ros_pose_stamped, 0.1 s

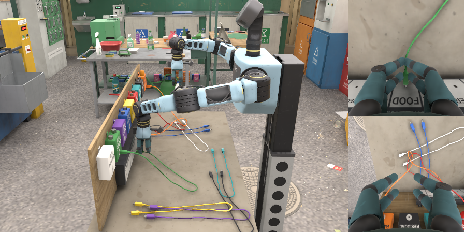R 402 -327 1117, 1 0 -100, -1 100 0, 31, tips 19 -24 131, 19 23 131, -19 23 131, -19 -24 131. L 542 88 908, 1 0 -100, 2 100 0, 0, tips 18 1 130, 19 -7 131, -19 -11 131, -19 10 131. Base. Camera 333 1379 1657, 5 -91 -40, -100 -5 -1
right_pose: {position: {x: 0.4015, y: -0.3265, z: 1.1167}, orientation: {x: -0.003, y: 1.000, z: 0.000, w: 0.007}}
right_gripper: {position: 0.0306}
right_thumb: {thumb_x: 0.0186, thumb_y: -0.0235, thumb_z: 0.1312}
right_index: {index_x: 0.0186, index_y: 0.0232, index_z: 0.1308}
right_middle: {middle_x: -0.0186, middle_y: 0.0232, middle_z: 0.1311}
right_ring: {ring_x: -0.0186, ring_y: -0.0237, ring_z: 0.1309}
left_pose: {position: {x: 0.5418, y: 0.0881, z: 0.9079}, orientation: {x: 0.009, y: 1.000, z: -0.002, w: 0.003}}
left_gripper: {position: 0.0000}
left_thumb: {thumb_x: 0.0181, thumb_y: 0.0010, thumb_z: 0.1295}
left_index: {index_x: 0.0186, index_y: -0.0073, index_z: 0.1312}
left_middle: {middle_x: -0.0186, middle_y: -0.0113, middle_z: 0.1309}
left_ring: {ring_x: -0.0186, ring_y: 0.0103, ring_z: 0.1306}
base: {forward: 0.0000, left: 0.0000, turn_left: 0.000}

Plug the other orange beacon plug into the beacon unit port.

right_pose: {position: {x: 0.4017, y: -0.3264, z: 1.1166}, orientation: {x: -0.003, y: 1.000, z: 0.000, w: 0.006}}
right_gripper: {position: 0.0312}
right_thumb: {thumb_x: 0.0186, thumb_y: -0.0244, thumb_z: 0.1310}
right_index: {index_x: 0.0186, index_y: 0.0236, index_z: 0.1309}
right_middle: {middle_x: -0.0186, middle_y: 0.0230, middle_z: 0.1311}
right_ring: {ring_x: -0.0186, ring_y: -0.0234, ring_z: 0.1308}
left_pose: {position: {x: 0.5474, y: 0.0884, z: 0.9074}, orientation: {x: 0.008, y: 1.000, z: -0.002, w: 0.004}}
left_gripper: {position: 0.0002}
left_thumb: {thumb_x: 0.0191, thumb_y: -0.0328, thumb_z: 0.0995}
left_index: {index_x: 0.0186, index_y: 0.0408, index_z: 0.0792}
left_middle: {middle_x: -0.0186, middle_y: 0.0369, middle_z: 0.0821}
left_ring: {ring_x: -0.0186, ring_y: -0.0369, ring_z: 0.0820}
